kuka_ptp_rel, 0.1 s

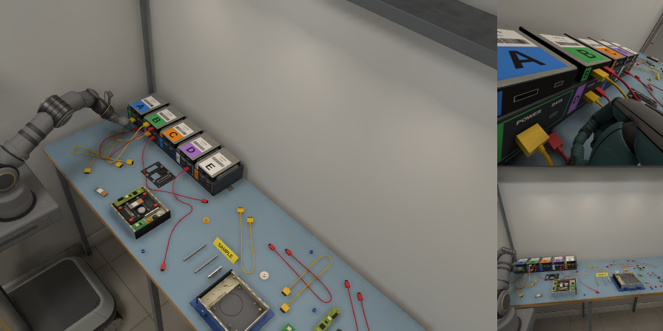R joints -5 61 37 74 93 -72 -26, 608 149 26, 40 7 -91, 25 -97 4, 0, tips 14 33 90, 16 42 91, 5 37 56. Torso joints 564. Base. Camera -26 -1078 1203, 54 45 -72, 71 -70 10

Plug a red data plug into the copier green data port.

PTP_REL {A1 -0.20, A2 0.55, A3 -0.59, A4 0.21, A5 -1.25, A6 0.95, A7 1.86}
